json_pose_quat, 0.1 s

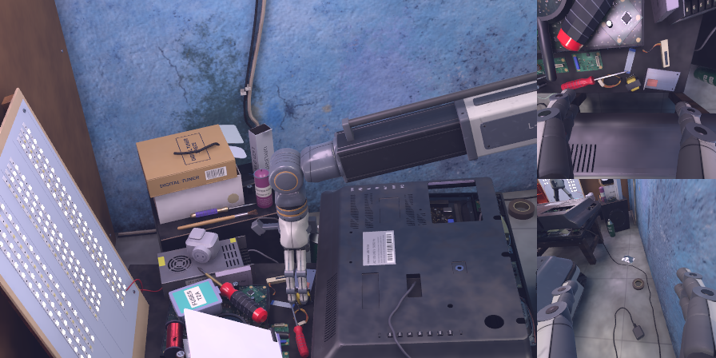R 559 -2 136, -12 85 -52, 99 9 -7, 126, tips 0 -75 146, 12 74 147, -12 74 147. L 30 756 53, -1 -5 -100, 100 -6 0, 126, tips 0 75 146, 12 -74 146, -12 -74 147. Camera -1136 638 1126, 80 11 -58, 8 -99 -8
{"right": {"position": [0.559, -0.002, 0.136], "rotation": [0.383, -0.599, -0.633, -0.307], "gripper": 0.126, "thumb": [0.000, -0.075, 0.146], "index": [0.012, 0.074, 0.147], "middle": [-0.012, 0.074, 0.147]}, "left": {"position": [0.030, 0.756, 0.053], "rotation": [0.018, 0.728, 0.685, -0.020], "gripper": 0.126, "thumb": [0.000, 0.075, 0.146], "index": [0.012, -0.074, 0.146], "middle": [-0.012, -0.074, 0.147]}}

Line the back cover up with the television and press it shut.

{"left": {"position": [0.029, 0.756, 0.038], "rotation": [0.047, 0.727, 0.684, -0.046], "thumb": [0.000, 0.075, 0.145]}}
